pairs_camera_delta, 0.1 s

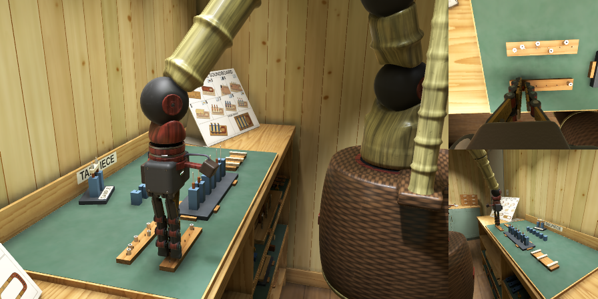R -100 183 756, 0 96 29, 27 -28 92, 6. Camera 444, 0 -96 -29

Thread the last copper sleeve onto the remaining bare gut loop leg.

position x=+0 y=-8 z=-2 rotation rx=+0.0 ry=+0.0 rz=+0.1 grip=-6
